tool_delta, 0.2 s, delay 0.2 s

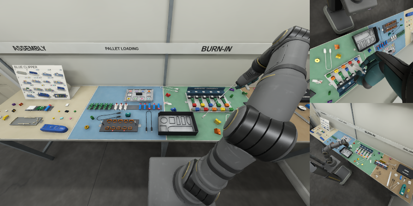R 425 308 388, 59 71 39, -77 64 0, 0, tips 15 29 91, 16 46 92, 6 38 53. Base. Head 0 48. Camera 699, 0 74 67, 100 0 0

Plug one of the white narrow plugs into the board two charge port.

R500500500500500500499t501515491i503485488m500500500 B500500500
